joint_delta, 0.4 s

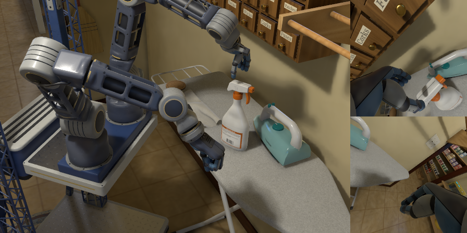R joints 82 32 86 115 127 -34 -151, 669 -226 1096, -3 0 -100, 100 2 -3, 0, tips 11 33 104, 16 41 105, 5 36 60, -8 34 54. L joints 14 7 25 100 -40 72 95, 640 170 1182, -1 -3 -100, -31 -95 4, 56, tips 12 -6 105, 17 -73 105, 3 -74 105, -11 -74 102. Torso joints 538. Camera 889 -1002 1825, -31 76 -57, 93 37 -2

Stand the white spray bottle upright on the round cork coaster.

R504496487494488516517500t501504499i500501500m500500500r500500500 L478529502474471529536500t500500500i500500500m500500500r500500500
